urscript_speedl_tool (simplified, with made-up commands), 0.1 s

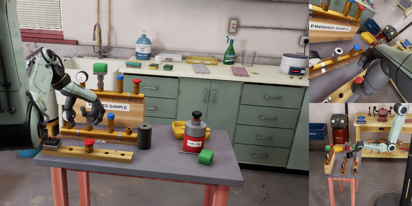R -238 405 896, 0 100 1, 91 0 43, 60, tips 19 16 148, 31 96 150, 8 96 150, -13 48 80. Base. Camera 530, 2 34 94, 100 -5 0

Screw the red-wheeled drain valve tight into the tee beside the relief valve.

speedl(in_tool([-0.107, 0.035, 0.048, 0.02, 0.00, 0.56]), a=5)
rq_move(122)
set_thumb([0.000, 0.000, 0.000])
set_index([0.000, 0.000, 0.000])
set_middle([0.000, 0.000, 0.000])
set_ring([0.000, 0.000, 0.000])
set_base([0.000, 0.000, 0.00])
